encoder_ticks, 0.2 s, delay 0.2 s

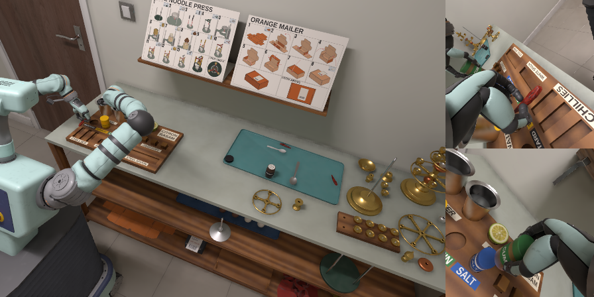R joints 130 57 -103 99 98 -69 92, 628 -100 153, 0 -1 -100, 100 5 0, 32, tips 13 16 105, 17 61 106, 4 61 105. L joints 85 60 -52 98 132 -84 -12, 539 101 107, 0 0 -100, 0 100 0, 2, tips 15 -28 90, 16 -47 92, 5 -37 55. Torso joints 122. Base. Camera -264 -827 1056, 69 19 -70, 36 -93 9
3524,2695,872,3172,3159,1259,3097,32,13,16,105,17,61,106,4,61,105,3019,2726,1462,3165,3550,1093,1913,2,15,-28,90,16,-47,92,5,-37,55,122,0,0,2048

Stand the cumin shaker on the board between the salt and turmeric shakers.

3524,2695,872,3172,3159,1259,3097,18,15,32,101,16,50,103,3,56,104,2960,2759,1478,3180,3545,1105,1863,0,15,-32,88,16,-42,90,5,-37,55,122,0,0,2048
